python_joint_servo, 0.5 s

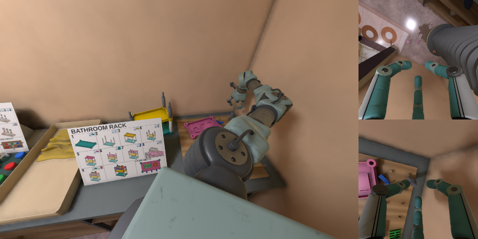R joints 109 121 -104 53 -131 80 -102, -26 -897 160, -1 -36 -93, -96 -26 11, 41, tips 0 -29 146, 25 15 146, -25 14 146. L joints 110 73 -81 135 -114 133 -72, 299 324 361, 0 0 -100, 0 -100 0, 34, tips 0 25 146, 21 -12 147, -21 -13 147. Torso joints 488. Base. Head -67 43. Camera 55 -78 680, 29 -68 -68, -92 -39 0
right.servo_j([1.900, 2.106, -1.813, 0.929, -2.292, 1.390, -1.787])
right.gripper.move(0.041)
right.move_thumb(0.000, -0.029, 0.146)
right.move_index(0.025, 0.015, 0.146)
right.move_middle(-0.025, 0.014, 0.146)
left.servo_j([1.917, 1.272, -1.412, 2.363, -1.988, 2.314, -1.263])
left.gripper.move(0.034)
left.move_thumb(0.000, 0.025, 0.146)
left.move_index(0.021, -0.012, 0.147)
left.move_middle(-0.021, -0.013, 0.147)
torso.move(0.488)
base.move(0.000, 0.000, 0.000)
head.move(-1.166, 0.745)

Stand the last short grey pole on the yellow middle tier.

right.servo_j([2.118, 2.109, -1.992, 0.819, -2.318, 1.285, -1.806])
left.move_thumb(0.000, 0.025, 0.147)
left.move_index(0.022, -0.012, 0.147)
left.move_middle(-0.022, -0.012, 0.147)
